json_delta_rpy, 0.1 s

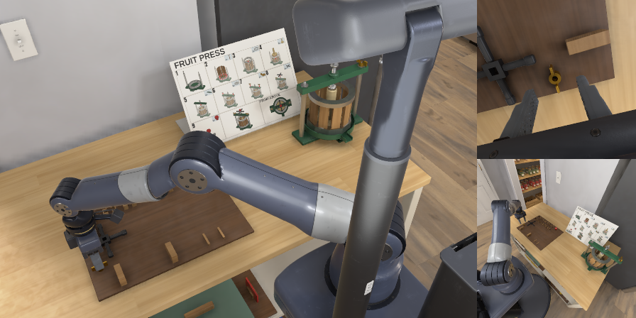R 463 508 65, 0 0 -100, -100 0 0, 51. Base. Camera -342 485 1041, 66 -32 -68, -47 -88 -4

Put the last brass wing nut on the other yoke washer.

{"arm": {"position": {"x": 1.9, "y": -0.6, "z": -11.4}, "grip": 0.26}}
